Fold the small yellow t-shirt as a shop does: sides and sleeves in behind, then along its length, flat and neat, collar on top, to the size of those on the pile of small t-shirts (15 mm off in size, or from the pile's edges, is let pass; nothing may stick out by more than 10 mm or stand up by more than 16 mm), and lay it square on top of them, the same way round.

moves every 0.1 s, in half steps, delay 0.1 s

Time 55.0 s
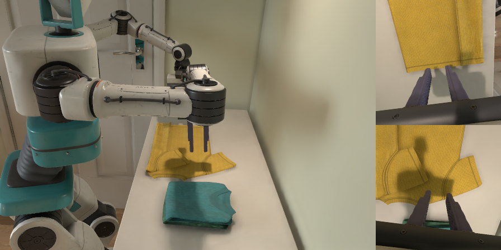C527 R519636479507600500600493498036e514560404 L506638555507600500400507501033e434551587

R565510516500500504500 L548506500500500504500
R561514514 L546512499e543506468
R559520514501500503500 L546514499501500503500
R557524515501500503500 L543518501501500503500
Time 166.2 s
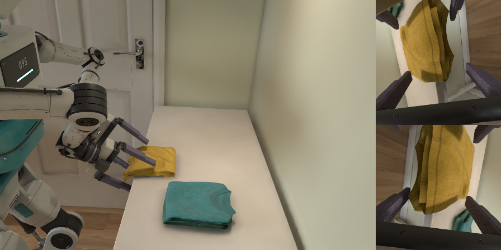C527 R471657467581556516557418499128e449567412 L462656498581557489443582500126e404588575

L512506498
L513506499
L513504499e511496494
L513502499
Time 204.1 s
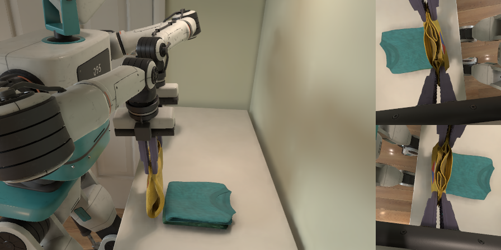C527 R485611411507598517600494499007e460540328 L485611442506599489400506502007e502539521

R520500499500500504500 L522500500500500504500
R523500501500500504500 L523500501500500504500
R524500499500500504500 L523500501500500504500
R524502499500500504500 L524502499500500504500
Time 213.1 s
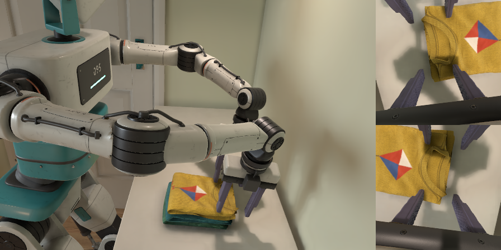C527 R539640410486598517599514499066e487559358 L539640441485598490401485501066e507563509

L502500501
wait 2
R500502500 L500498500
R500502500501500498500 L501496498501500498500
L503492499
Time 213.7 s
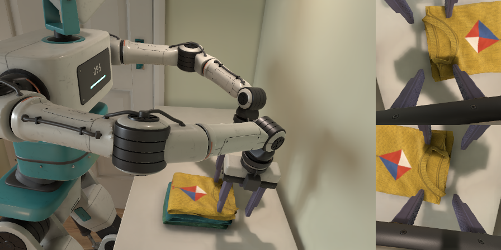C527 R539640411486598517599514499066e487559358 L539640441486598490401486501066e507563509

R500502500 L505490498501500498500
L509492499499500497500
R500502500501500498500 L510496498
R500502500 L512498498501500498500
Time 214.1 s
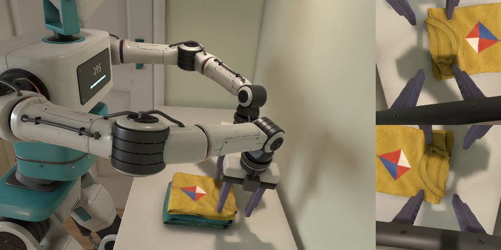C527 R539641411487598518599513499066e487559357 L540638441487599490401487501066e507562509

R500502500 L512500496501500498500
R500502500498500499500 L512500496
R500502500499500497500 L510502498499500497500
R500502500 L507504499
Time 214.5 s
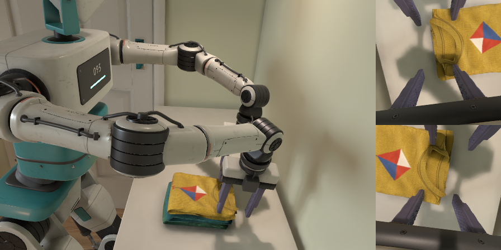C527 R539641411488598518599512499066e487559357 L543638440488599490401488501066e507562507

R500502500 L506506500
L504510500
R500502500501500498500 L502512501
R500502500 L499510502
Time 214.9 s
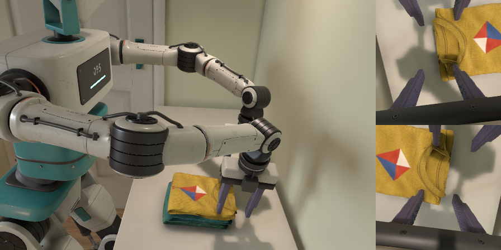C527 R539641411489598518599511499066e486559356 L544639440489599490401489501066e507563507

R500502500 L499508502
hold
hold
hold
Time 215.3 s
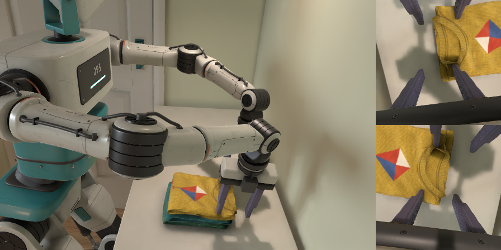C527 R539642411490598518599510499066e486559356 L544641440489599490401489501066e507564507

R500502500 L500502500
R500504500 L500504500
R500504500
R500504500 L500502500
hold
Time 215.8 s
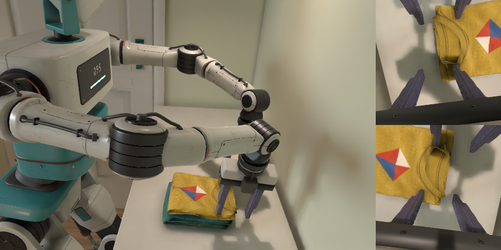C527 R539642411490598518599511499066e486560356 L544642440489599490401489501066e507564507

L501502503
hold
L502500505
L502500505
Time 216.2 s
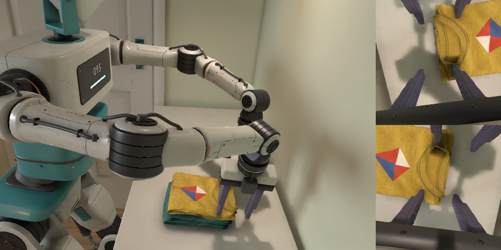C527 R539643411490598518599511499066e486560356 L544642441489599490401489501066e507565507

L502500505
L502500505
L502500505
L502500505
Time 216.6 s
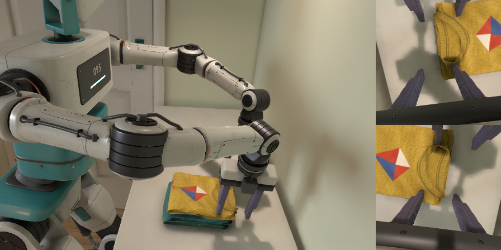C527 R539643411490598518599511499066e486560356 L545642442489599490401489501066e507565508

hold
hold
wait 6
L502500501
L504502502
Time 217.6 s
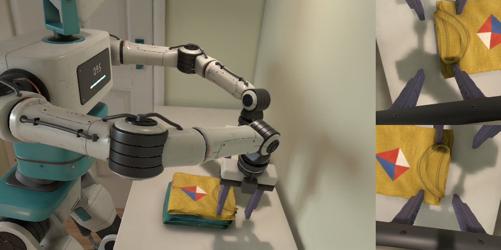C527 R539643411490598518599511499066e486560356 L545642442489599490401489501066e507565508

L504502502
L504502502
L504500502
L504500502
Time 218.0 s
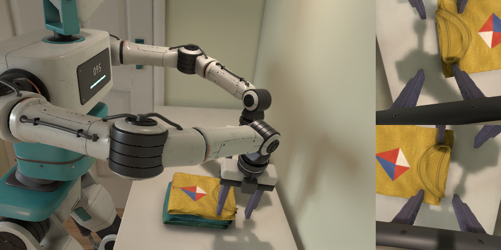C527 R539643411490598518599511499066e486560356 L546642443489599490401489501066e507565508

L504500502
L504500502
hold
hold
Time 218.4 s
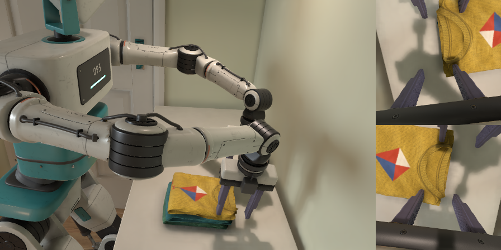C527 R539643411490598518599511499066e486560356 L547642443489599490401489501066e507565508

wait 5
R500498500 L502498501
R500494500 L502496501
R500490500 L500490500501500498500
R500486500499500497500 L498486499
R500480500 L498482499
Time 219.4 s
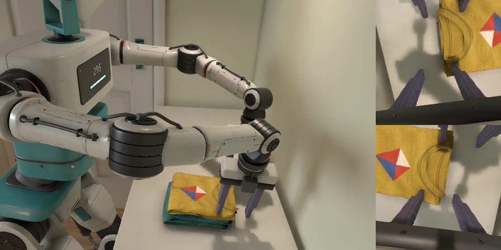C527 R539641411490598518599511499066e486559356 L547641443490599490401490501066e507564508

R498478499 L498480499501500498500
R496478500501500498500 L496480498
R493478501 L490480498499500497500
R485478500501500498500 L478478500
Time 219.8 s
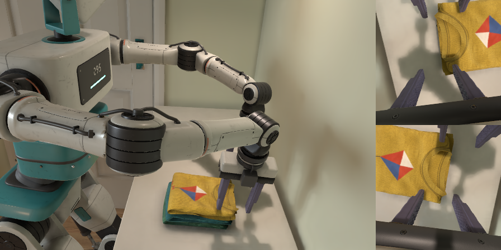C527 R538637411492598518600509499066e485557354 L546637443491599490400491501066e507562509

R474476500499500497494 L468478500501500498494
R465478501499500497500 L456478497501500498500e496474524
R461480501501500498486e481478473 L449478498501500498486e497474529
R456482501501500498500 L446482499
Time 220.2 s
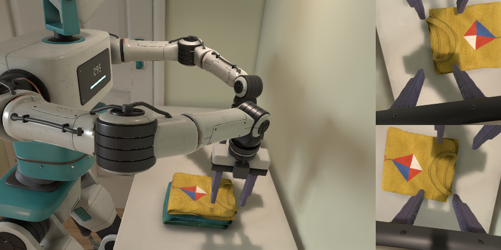C527 R533632411494598517600507499063e483553350 L540632442493599490400493501066e506558514

R456484501501500498491 L447486497498500499477
R459494500500500500500 L451492499499500497500
R463494500499500497491 L455494499501500498491
R462496502 L458496498501500498500
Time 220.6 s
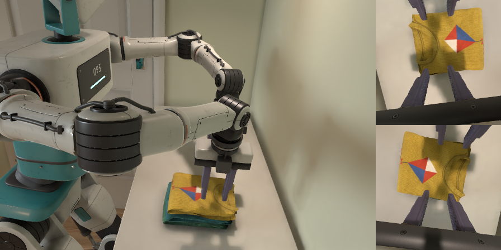C527 R524629411495598518600505499043e478549344 L528629442495599490400495501043e506555520

R463498500501500498492 L458498496501500498492
R465498501501500498500 L460498498e498486506
R465498501501500498491 L460498498499500497491e498488506
R465498501499500497500 L460498498e498490506
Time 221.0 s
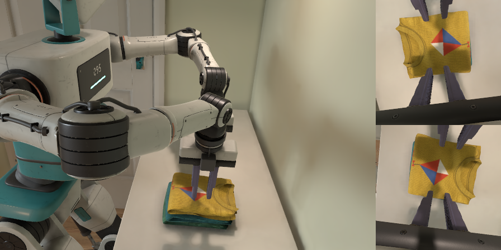C527 R516628411498598518600503499026e475548339 L519628442497599490400497501026e505553522

R465498501499500497492 L460498498499500497492e498496504
R466498499 L461498499e498494504
R466500499501500498492 L461500499501500498492e499496502
R468504500 L464504498
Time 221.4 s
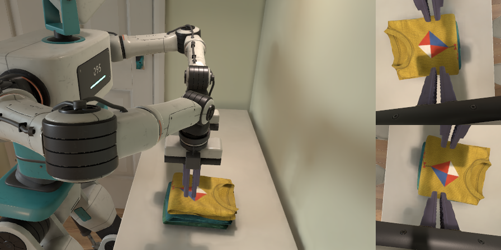C527 R508628411500599517600500499008e472547336 L510628441500599489400500501008e505552523

R470506500 L464506498
R471510501 L466510499
R473512502 L470512500
R476514501 L474512500
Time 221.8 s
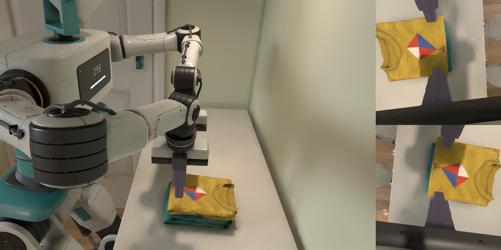C527 R501629412501598518600500499000e469547333 L502629441500599490400500501000e505552523

R480512502 L477512499
R487508501 L483510499
R491506501 L491506501
hold
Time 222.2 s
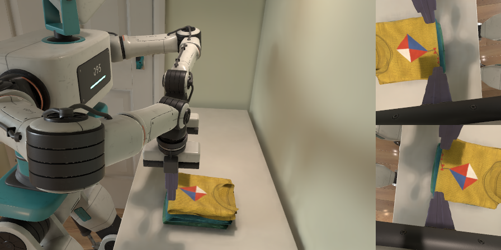C527 R497631412500598517600500499000e469548333 L497631441500599490400500501000e505553522

hold
L500500500
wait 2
R502502501 L502502501
R502506501 L504506500
R503510499 L509510499
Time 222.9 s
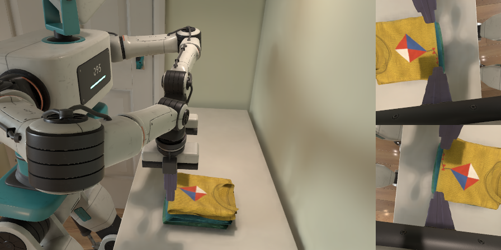C527 R497632412500598517600500499000e469548333 L497632441500599490400500501000e505553522

R504512500 L511512500
R504516500 L509514499
R503518499 L506514500
R502516501e506500507 L504516500
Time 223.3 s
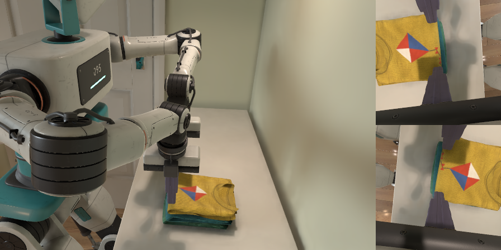C527 R498635412500598517600500499000e469549333 L499634441500599490400500501000e505555522

R502516501 L502516501
R502516501 L500518500
R501518498 L500518500
R500516500 L500518500
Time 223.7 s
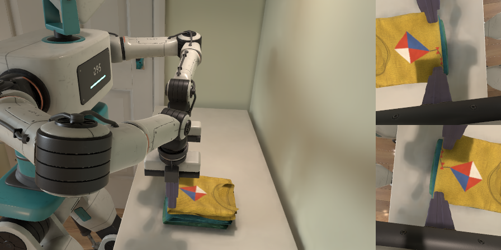C527 R498638412500598517600500499000e470550334 L500638441500599490400500501000e505557522

R500514500 L502516501
R500512500 L502512501
R500508500 L500508500
L500506500
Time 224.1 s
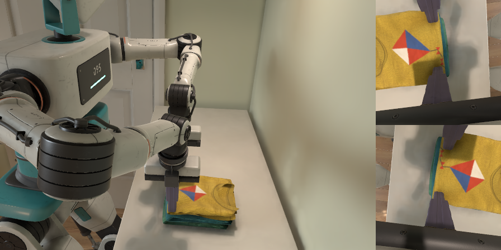C527 R498641412500598518600500499000e471552334 L500641441500599490400500501000e505559522

R498504499
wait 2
L498504499
hold
R496502498 L496502500
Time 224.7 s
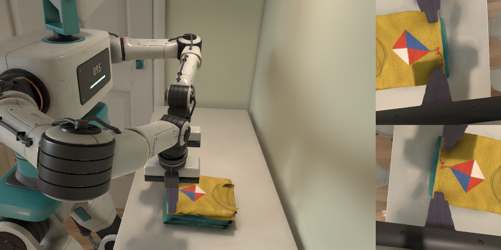C527 R498642412501598518600500499000e471552334 L500642441500599490400500501000e505559521

hold
R496502500 L496504500
L496504500
R496502500
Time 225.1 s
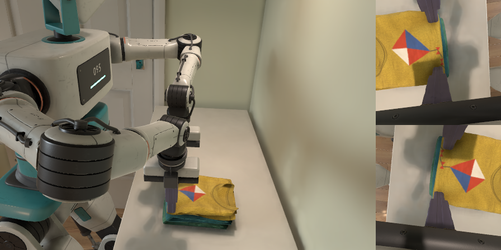C527 R498642412501598518600500499000e471552334 L499642441500599490400501501000e505559521

L494502500
hold
hold
L497504501
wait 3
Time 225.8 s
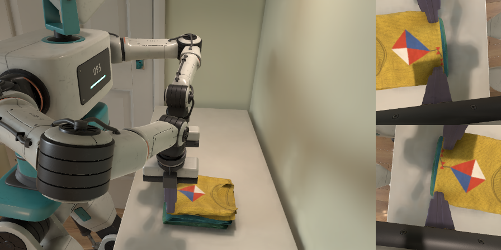C527 R497642412500598518600500499000e471552334 L499642441501599490400501501000e505559521

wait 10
R500498500 L497500501e500492500
R500496500 L497496501
R500490500 L498492499
R500486500499500497500 L500486500501500498500
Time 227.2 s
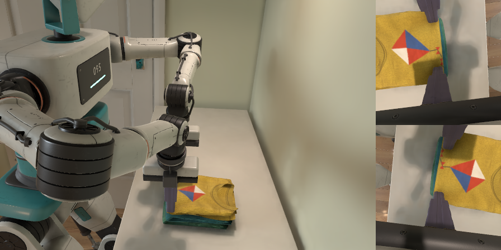C527 R497641412500598518600500499000e471552334 L499641441500599490400500501000e505558521

R500482500 L502482501
R500482500501500498500 L500482500499500497500
R502486501501500498500 L500486500
R502488501500500496510 L502488501501500498510
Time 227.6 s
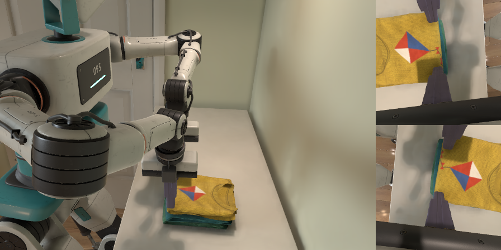C527 R497638412502598517600498499000e470550333 L499637441502599490400502501000e505556521

R500492500500500496509 L502492501500500496509
R498496499500500494518 L498496499499500491518
R498500499500500489500 L498500499500500489500
R496500500500500485517 L496500500501500487517
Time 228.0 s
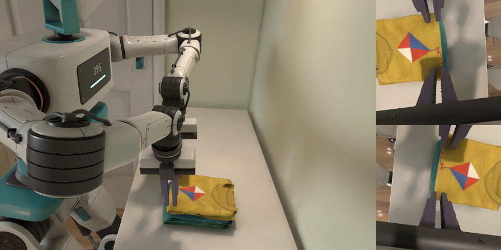C527 R497636412507598517600493499008e469549332 L499636441506599489400507501009e505554521

R494500500500500485500 L493500501500500485500
R492500499500500485505 L492500499501500483505
R494500500500500485500 L494500498500500485500
R497500501499500487500 L496500498501500487500
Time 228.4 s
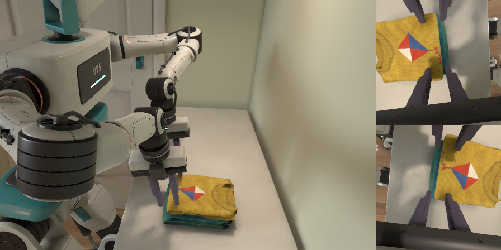C527 R496636412518597517598482499032e467549330 L497636441518598490402518501032e505552519

R499504502 L497502501501500492500
R500506500500500496500e500498500 L499506502
R500510500 L500510500499502497500e500500500
R500512500501500498500 L500514500
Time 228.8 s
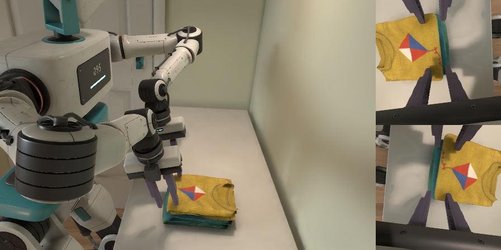C527 R495637412524596517597476499032e466549330 L497637441523597490403523501032e506552517

R500516500 L500516500
R500520500501500498500 L500518500501498498500
R500520500 L500518500
R500516500 L502518501
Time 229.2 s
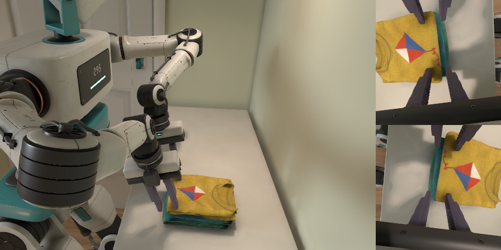C527 R495641412525595517597475499032e467552330 L497640441525596490403525501032e506553516

R502512501499500497500 L502514501
R503510499 L500508500499500497500
L500504500
hold
